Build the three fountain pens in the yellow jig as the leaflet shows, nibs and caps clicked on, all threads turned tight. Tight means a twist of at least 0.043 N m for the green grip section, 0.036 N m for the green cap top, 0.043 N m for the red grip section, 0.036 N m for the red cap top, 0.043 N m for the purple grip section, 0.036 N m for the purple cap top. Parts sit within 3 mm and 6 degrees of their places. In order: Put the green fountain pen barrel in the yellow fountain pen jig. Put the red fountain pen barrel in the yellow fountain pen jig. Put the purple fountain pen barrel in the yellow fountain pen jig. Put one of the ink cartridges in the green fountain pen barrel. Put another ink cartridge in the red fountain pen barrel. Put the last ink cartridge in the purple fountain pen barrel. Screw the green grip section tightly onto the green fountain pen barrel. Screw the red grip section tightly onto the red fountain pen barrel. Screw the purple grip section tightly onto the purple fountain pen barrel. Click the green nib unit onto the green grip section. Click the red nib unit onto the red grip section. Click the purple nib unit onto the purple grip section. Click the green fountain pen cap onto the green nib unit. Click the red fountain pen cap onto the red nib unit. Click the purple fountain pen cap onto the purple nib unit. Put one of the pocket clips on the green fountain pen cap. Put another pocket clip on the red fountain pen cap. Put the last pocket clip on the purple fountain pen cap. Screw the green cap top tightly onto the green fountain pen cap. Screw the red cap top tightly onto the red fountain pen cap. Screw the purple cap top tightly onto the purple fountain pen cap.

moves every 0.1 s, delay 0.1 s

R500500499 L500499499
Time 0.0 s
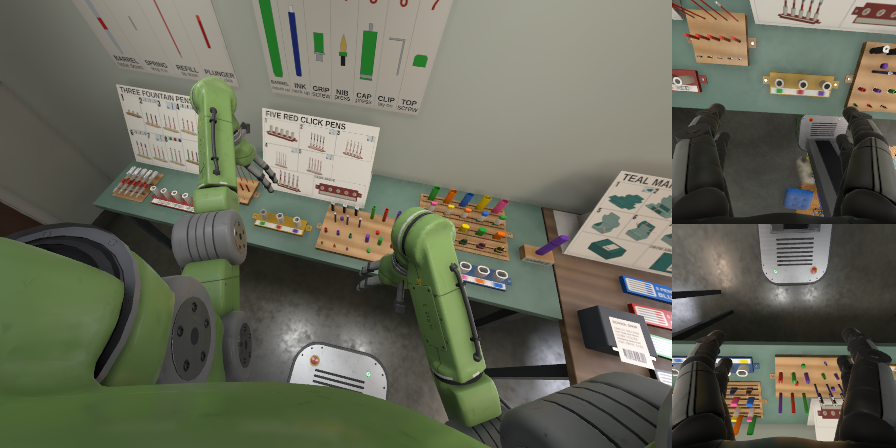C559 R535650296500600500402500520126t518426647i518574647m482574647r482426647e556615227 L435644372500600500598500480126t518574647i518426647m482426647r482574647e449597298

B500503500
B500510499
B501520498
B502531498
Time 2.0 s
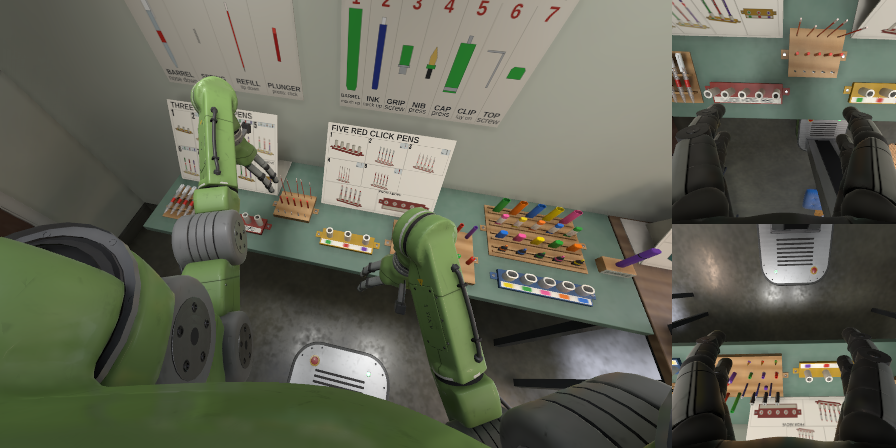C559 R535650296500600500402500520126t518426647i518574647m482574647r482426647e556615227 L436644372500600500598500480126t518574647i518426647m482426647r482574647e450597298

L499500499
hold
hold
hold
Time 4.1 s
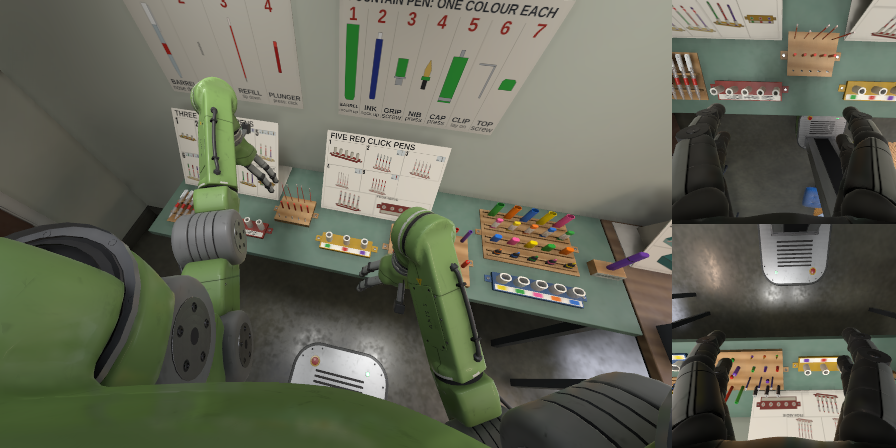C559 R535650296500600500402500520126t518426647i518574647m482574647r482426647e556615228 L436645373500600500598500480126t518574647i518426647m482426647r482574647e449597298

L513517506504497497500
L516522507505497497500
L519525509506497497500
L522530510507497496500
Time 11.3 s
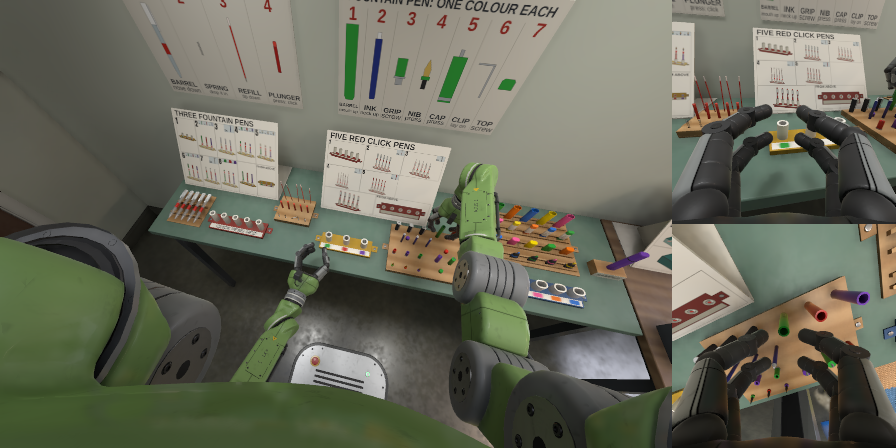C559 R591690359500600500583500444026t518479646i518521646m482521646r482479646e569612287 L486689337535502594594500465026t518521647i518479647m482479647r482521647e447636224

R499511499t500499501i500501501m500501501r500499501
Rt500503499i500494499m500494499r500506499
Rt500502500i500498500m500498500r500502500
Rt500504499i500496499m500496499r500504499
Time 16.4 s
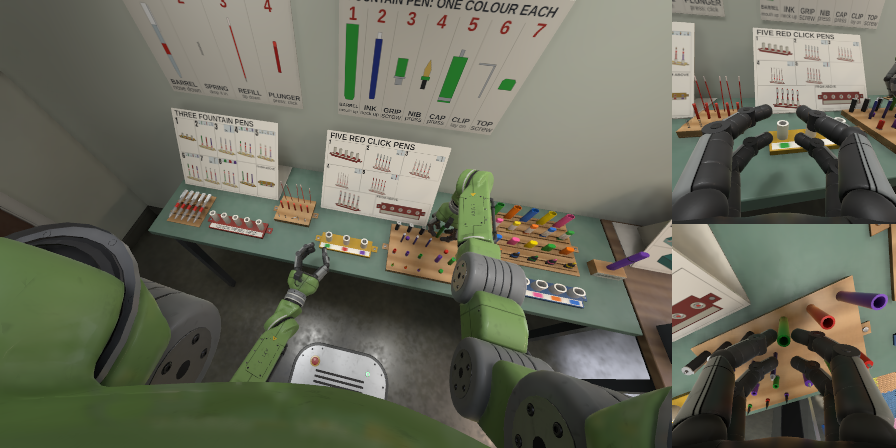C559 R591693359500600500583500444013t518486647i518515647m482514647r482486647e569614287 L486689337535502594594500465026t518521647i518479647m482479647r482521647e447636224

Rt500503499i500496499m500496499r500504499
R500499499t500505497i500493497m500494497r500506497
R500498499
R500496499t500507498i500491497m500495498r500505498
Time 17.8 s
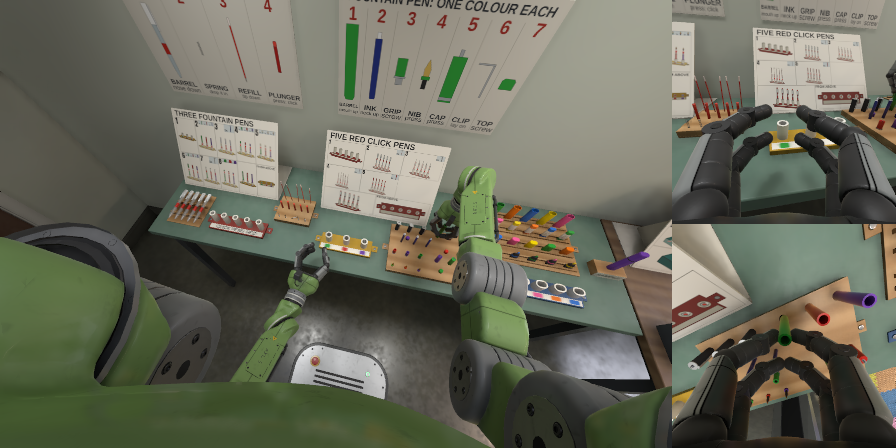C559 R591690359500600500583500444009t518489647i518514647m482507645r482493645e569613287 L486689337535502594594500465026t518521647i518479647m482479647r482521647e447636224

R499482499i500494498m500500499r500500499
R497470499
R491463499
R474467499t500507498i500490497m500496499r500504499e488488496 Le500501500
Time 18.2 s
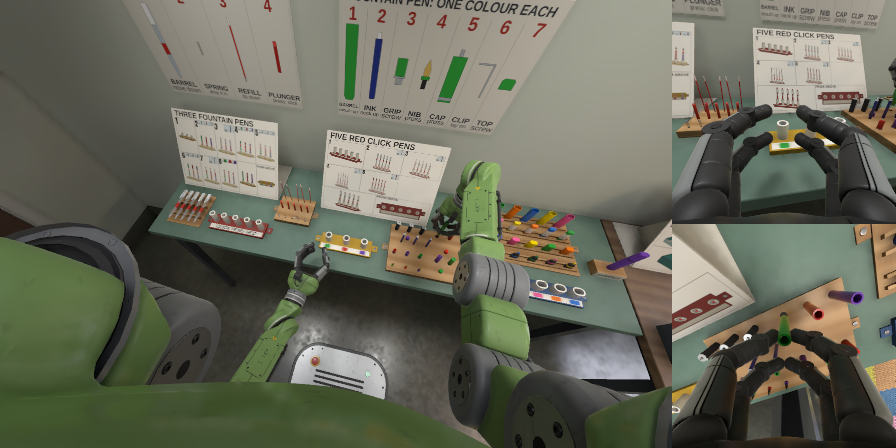C559 R590681359500600501583500444009t518489647i518514647m482507645r482493645e568610285 L486689337535502594594500465026t518521647i518479647m482479647r482521647e447636224

R456478498t500508497i500489496m500494498r500506498e481494494
R445490498e477501494
R442499498t500507497m500496498r500504498e477504495
R442503498t500506498i500491497m500497499r500503499e477505496
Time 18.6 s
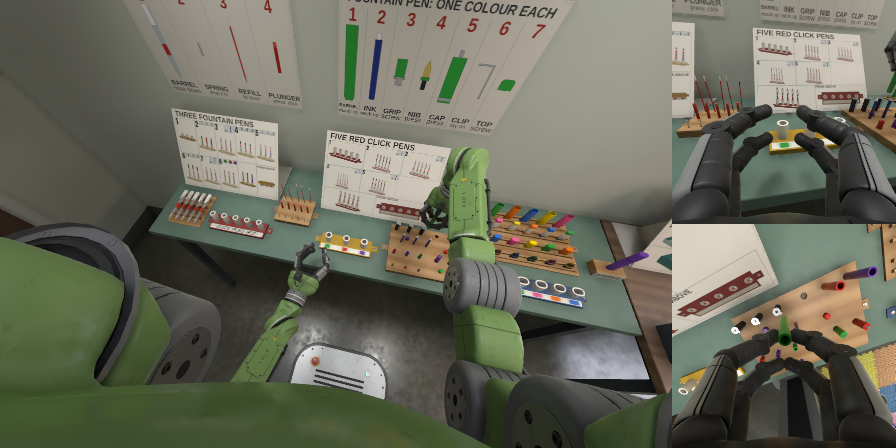C559 R572674359500600501583500444008t518489647i518514647m482506645r482494645e559610282 L486690337535502594594500465026t518521647i518479647m482479647r482521647e447637224

R442504498t500505498i500492497m500498499r500502499e478505497
R442503498m500499500r500501500e478504499
R443503498t500505498i500493497e479502501
R443503498t500504498m500499500r500501500
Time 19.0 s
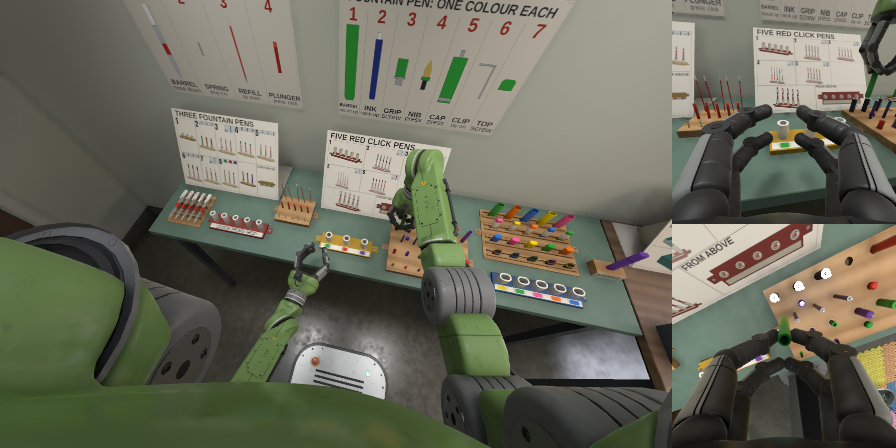C559 R547675358500600500583500444009t518489647i518514647m482507645r482493645e550611281 L486690337535502594594500465026t518521647i518479647m482479647r482521647e447636224

R442503498i500494498m500499500r500501500
R443503498m500500499r500500499
R443503498t500505498i500493498m500498499r500502499
R443502498t500506498i500491497m500497499r500503499
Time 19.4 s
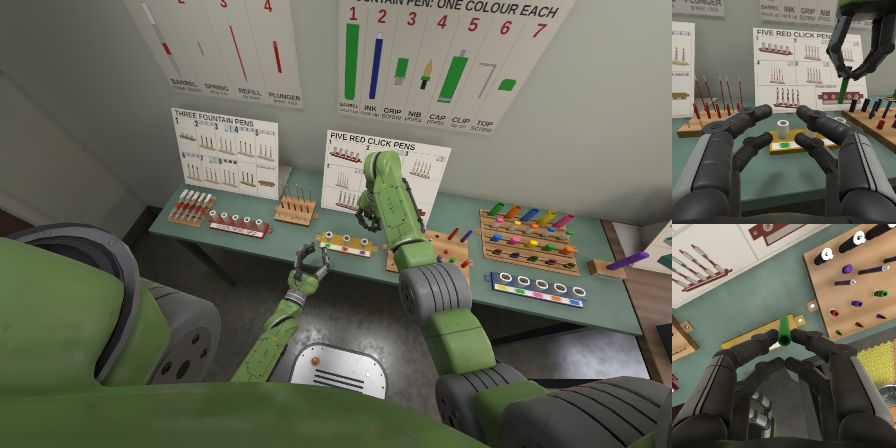C559 R526677357501600500583499444009t518489647i518514647m482507645r482493645e543611282 L486689337535502594594500465026t518521647i518479647m482479647r482521647e448636224

R444502498t500507497i500489496m500495498r500505498
R448503498t500508497m500495498r500505498
R454504498t500507497
R466505498i500490496m500496498r500504498
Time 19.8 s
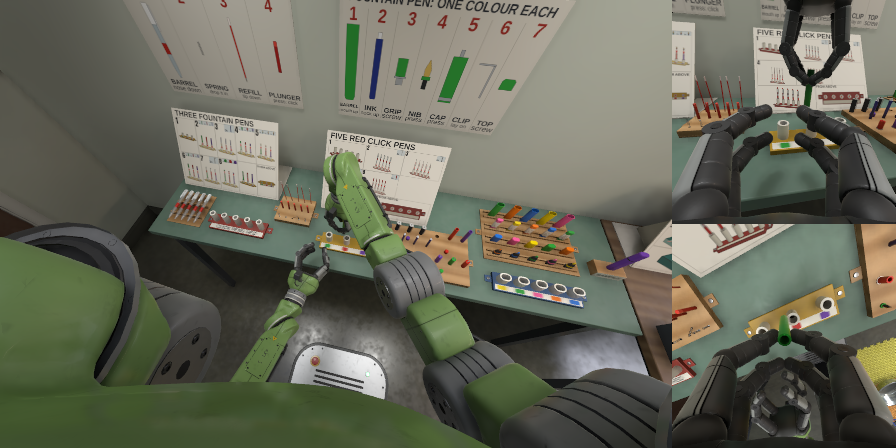C559 R502678356501600500583499444008t518489647i518513647m482506645r482494645e532610285 L486689337535502594594500465026t518521647i518479647m482479647r482521647e448636224

R479506499i500491496
R491505499m500497499r500503499
R498502499
R501501499i500489496m500496498r500504498
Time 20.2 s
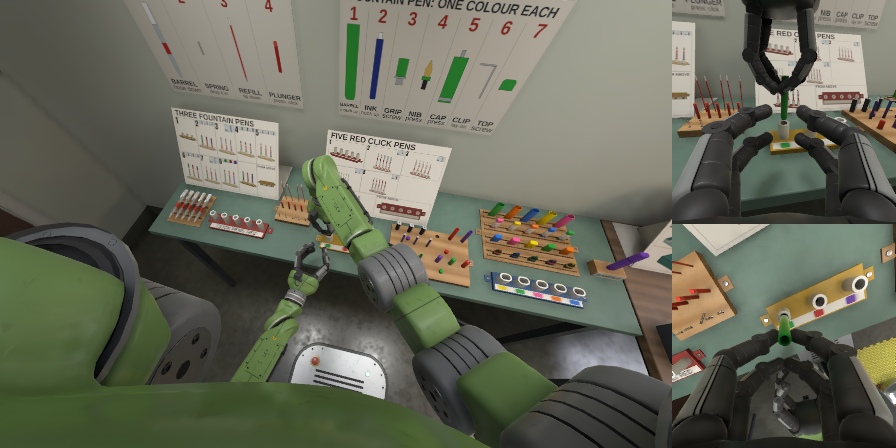C559 R491681356500600500583499444008t518489647i518513646m482506645r482494645e526609287 L486690337535502594594500465026t518521647i518479647m482479647r482521647e448636224

Rt500507497m500495498r500505498
hold
hold
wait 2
R502499498
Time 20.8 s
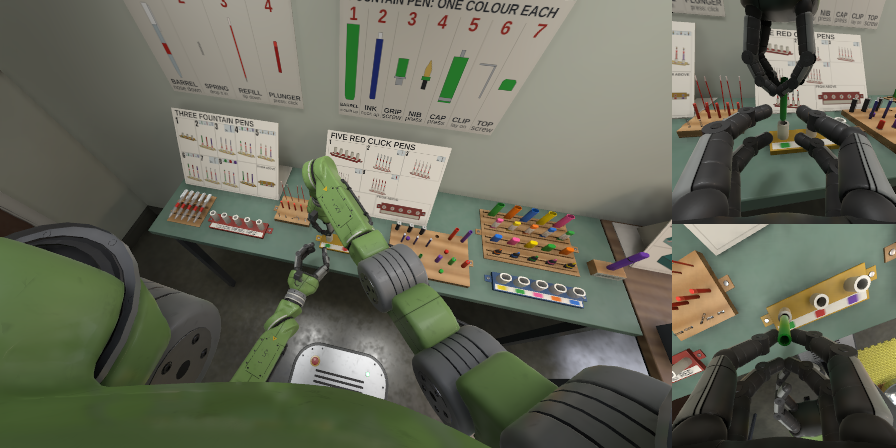C559 R491681356500600500583500444008t518489647i518513646m482506645r482494645e526609287 L486690337535502594594500465026t518521647i518479647m482479647r482521647e448636224

hold
hold
hold
R501501499
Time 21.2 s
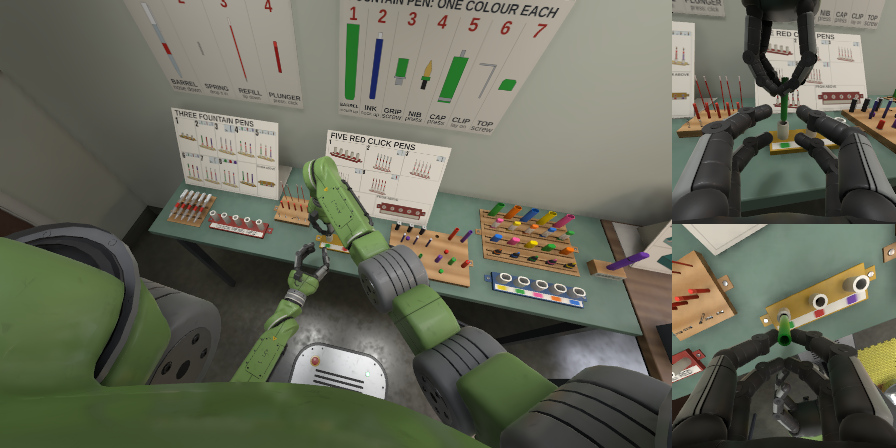C559 R491681355500600500583500444008t518489647i518513646m482506645r482494645e526609287 L486689337535502594594500465026t518521647i518479647m482479647r482521647e448636224

R501503499
R500505499
R500505499
R501503498
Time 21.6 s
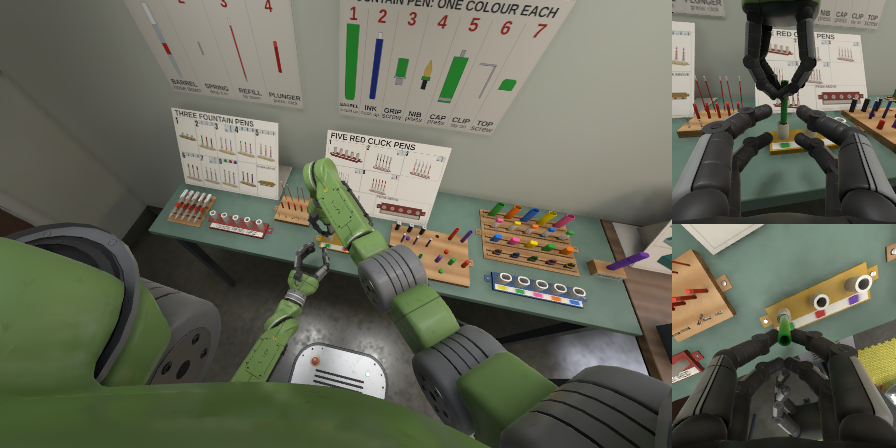C559 R491683355500600500583500444008t518489647i518513646m482506645r482494645e526610287 L486690337535502594594500465026t518521647i518479647m482479647r482521647e448636224

hold
hold
hold
R500507499
R500515499
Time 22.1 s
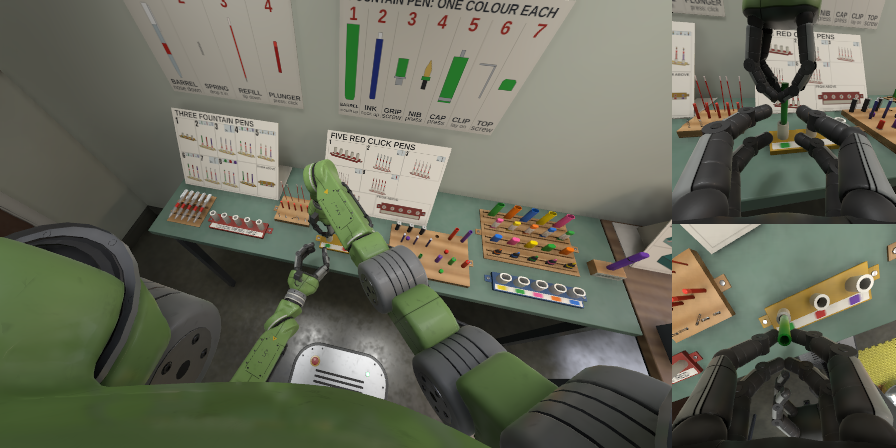C559 R491684355500600500583500444008t518489647i518513646m482506645r482494645e526610287 L486689337535502594594500465026t518521647i518479647m482479647r482521647e448636224

R501517499
R501515499
R501509498
hold
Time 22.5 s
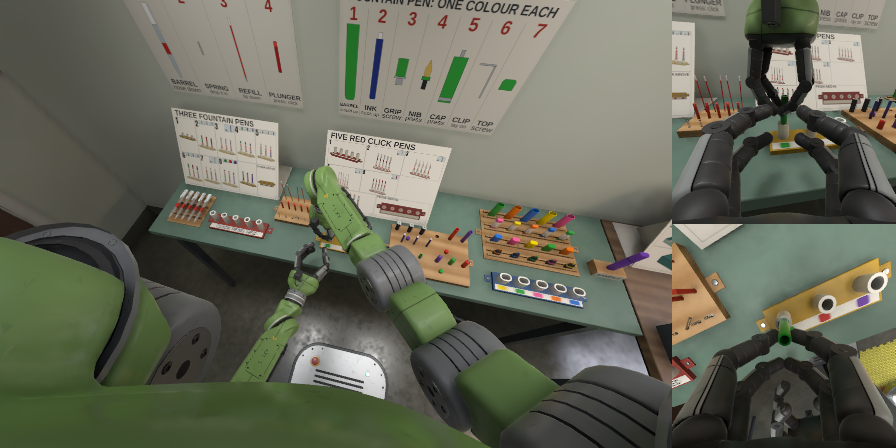C559 R491691355500600500583500444008t518489647i518513646m482506645r482494645e526612288 L486690337535502594594500465026t518521647i518479647m482479647r482521647e448636223

hold
hold
R501500499500499500500t500504499i500494498m500498499r500502499
R501500499500498500500t500499500i500499500m500499500r500501500
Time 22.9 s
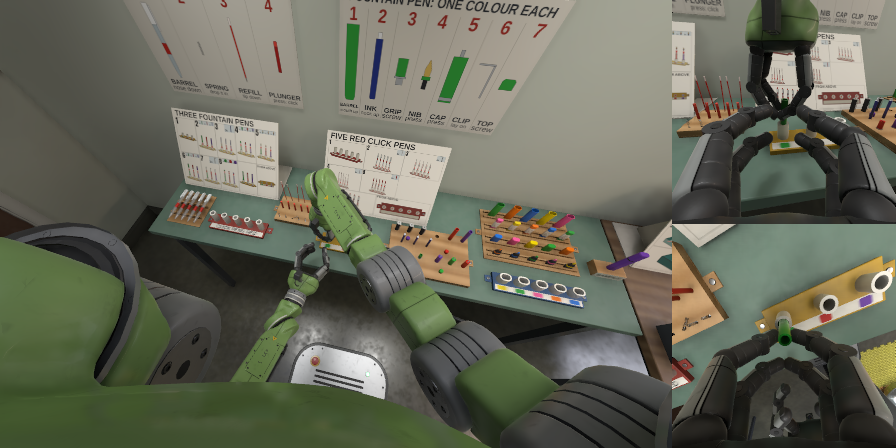C559 R491691355500600500583500444008t518489647i518513646m482506645r482494645e526612288 L486689337535502594594500465026t518521647i518479647m482479647r482521647e448636224

Ri500501500m500501500r500499500
R501497499t500499500i500502500m500502500r500498500
R501490499t500498500i500502500m500502500r500498500
R503482499t500497500i500503500m500503500r500497500
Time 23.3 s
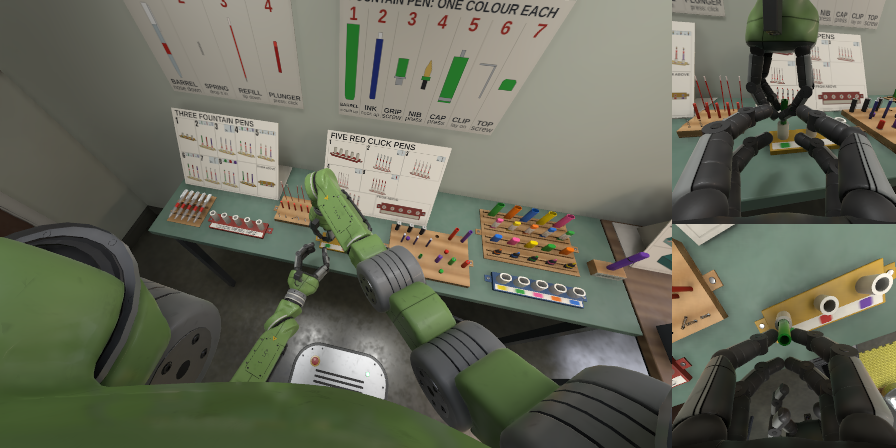C559 R491691355500600500584500446012t518487647i518515647m482508645r482492645e526612288 L486690337535502594594500465026t518521647i518479647m482479647r482521647e448636224

R514475499t500494500i500505500m500508501r500492501
R528472499i500503499m500509501r500491501
R544480499m500507501r500493501
R556491499m500504501r500496501e526500490 Le500501500
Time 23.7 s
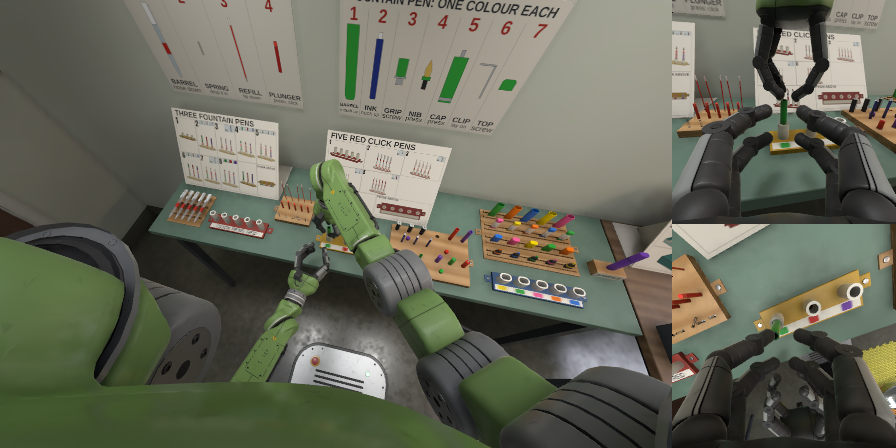C559 R497682355500600501584501446021t518482647i518519647m482515646r482485646e530611285 L486690337535502594594500465026t518521647i518479647m482479647r482521647e448636224

R561498498i500500501
R561499499
R561500499m500501500r500499500
R560499498500501499500
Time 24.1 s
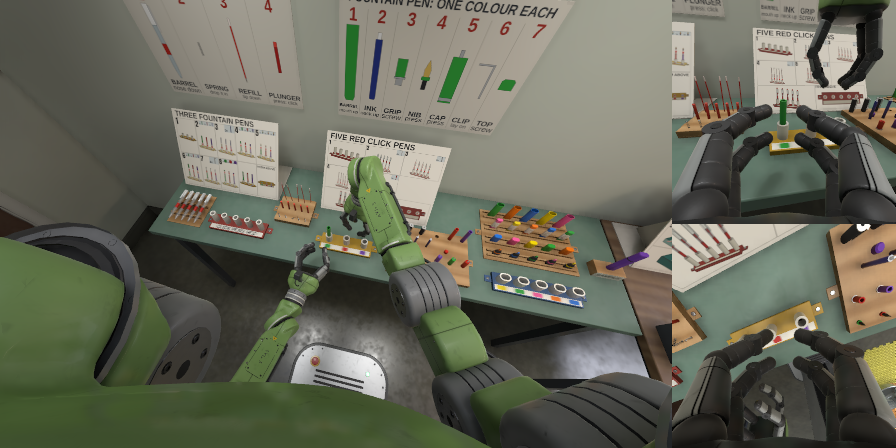C559 R524679356499600501584501446022t518481647i518519647m482518647r482482647e544613280 L486690337535502594594500465026t518521647i518479647m482479647r482521647e447637224

R560500498
R560500499
R560500499
R559499499
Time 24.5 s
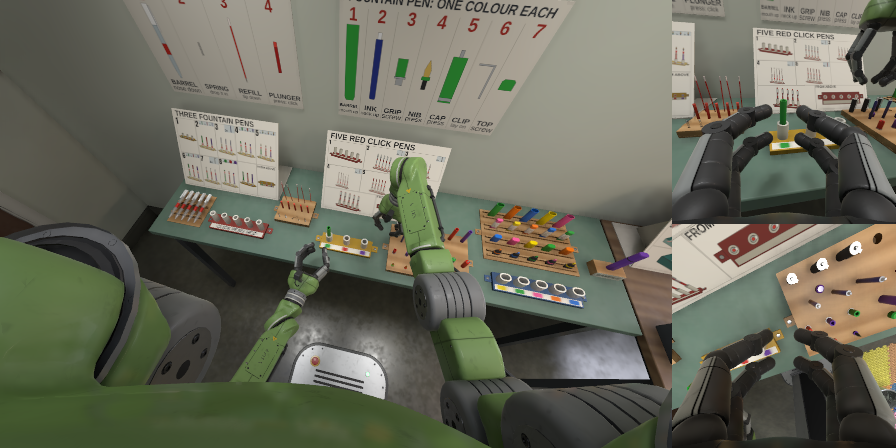C559 R547680356499600500583501445022t518481647i518519647m482519646r482481646e551614279 L486690337535502594594500465026t518521647i518479647m482479647r482521647e448637224

R560499499
R560500499
R560500499
R559500499500501499500
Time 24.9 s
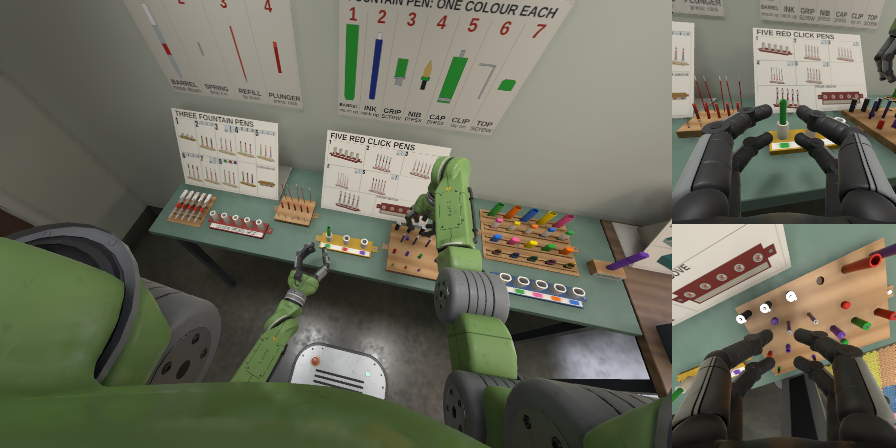C559 R573680357499600500583501445022t518481647i518519647m482519646r482481646e561613280 L486690337535502594594500465026t518521647i518479647m482479647r482521647e447637224

R558504499
R553510499
R537519499
R520525499
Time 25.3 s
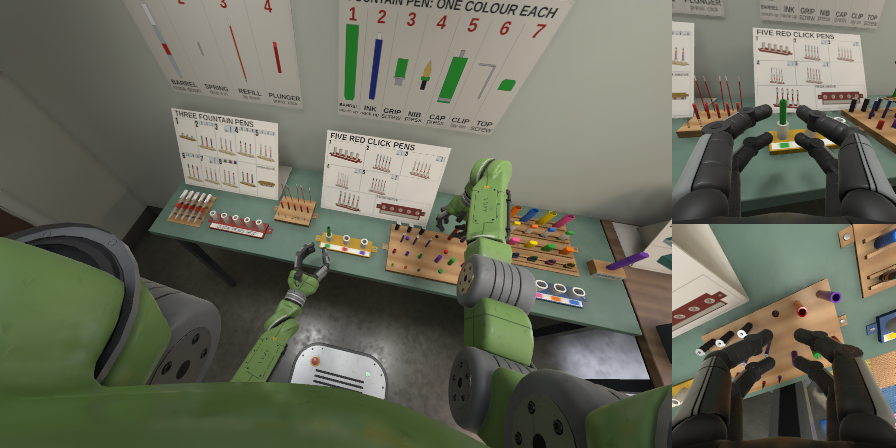C559 R599683357499600500583500444022t518481647i518519647m482519646r482481646e573610286 L486690337535502594594500465026t518521647i518479647m482479647r482521647e447637223

R506525499
R500520499
R498511499
R499504499
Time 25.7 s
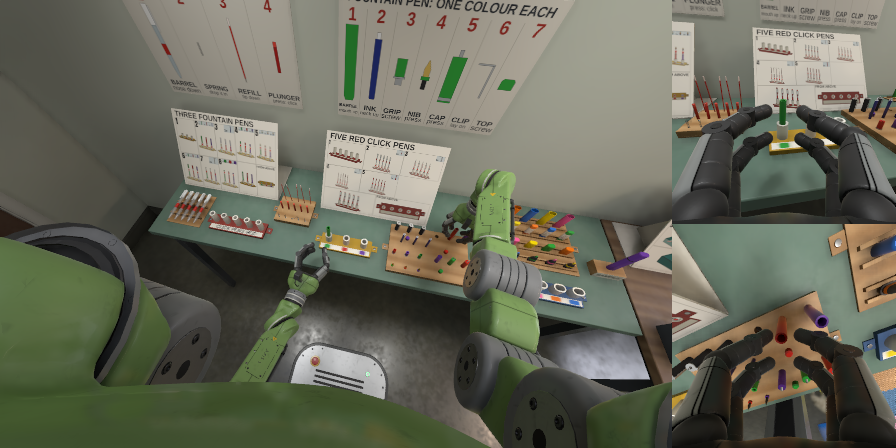C559 R603693357500600500583500444022t518481647i518519647m482519646r482481646e574613287 L486690337535502594594500465026t518521647i518479647m482479647r482521647e447637223

hold
R499500499
hold
hold
hold
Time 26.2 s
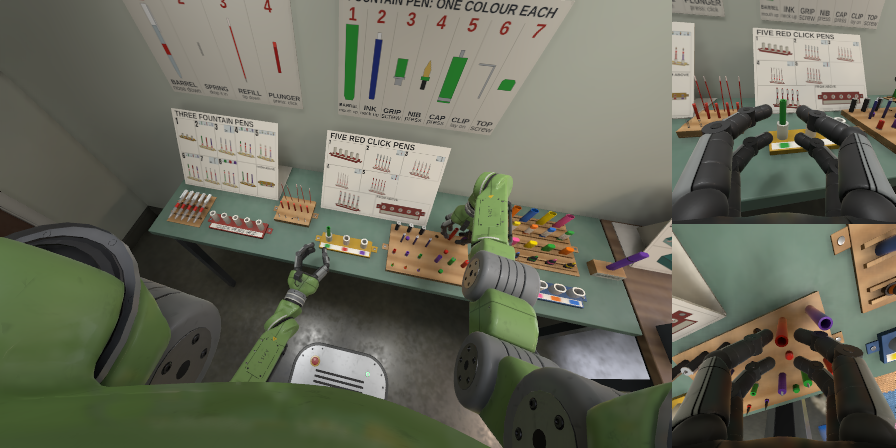C559 R602693357500600500583500444022t518481647i518519647m482519646r482481646e574613287 L486690337535502594594500465026t518521647i518479647m482479647r482521647e447637223

hold
R498499499
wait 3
R499500499t500506499i500494499m500495500r500505500
R498500499
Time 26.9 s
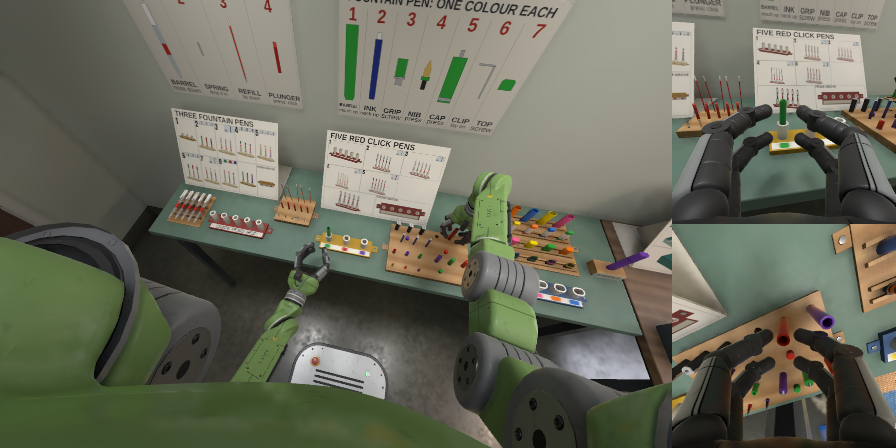C559 R602693357500600500583500444022t518481647i518519647m482519646r482481646e574613287 L486690337535502594594500465026t518521647i518479647m482479647r482521647e447637223

Rt500506500i500494500m500495500r500505500
Rt500504500i500495500m500495500r500505500
Rt500502499i500497499m500497499r500503499
Rt500505497i500492496m500493497r500507497
